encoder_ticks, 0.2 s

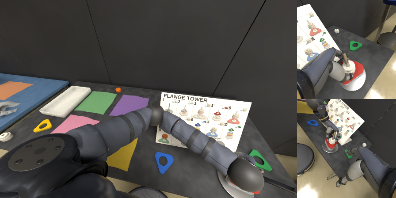R joints 50 110 -55 102 137 -68 -54, 350 -475 223, -12 12 -99, 71 70 -1, 96, tips 16 -12 123, 24 106 124, 7 106 125, -10 41 66, -22 39 59. L joints 69 -8 -92 98 27 -80 111, 398 -250 95, -4 -42 -91, -100 9 0, 43, tips 16 -15 125, 24 -73 125, 6 -72 125, -10 -43 56, -22 -42 51. Torso joints 688. Base. Head 30 42. Camera 123 41 587, 64 37 -67, 50 -87 0
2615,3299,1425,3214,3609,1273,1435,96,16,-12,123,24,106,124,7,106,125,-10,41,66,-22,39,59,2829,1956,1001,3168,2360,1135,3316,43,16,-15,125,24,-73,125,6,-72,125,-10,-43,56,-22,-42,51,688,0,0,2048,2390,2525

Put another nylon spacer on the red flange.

2615,3299,1425,3214,3609,1273,1435,96,16,-13,123,23,106,124,7,107,125,-10,40,66,-22,39,59,2827,1956,999,3168,2358,1136,3317,28,17,-34,122,23,-63,123,6,-64,123,-10,-43,56,-22,-42,51,688,0,0,2048,2389,2525
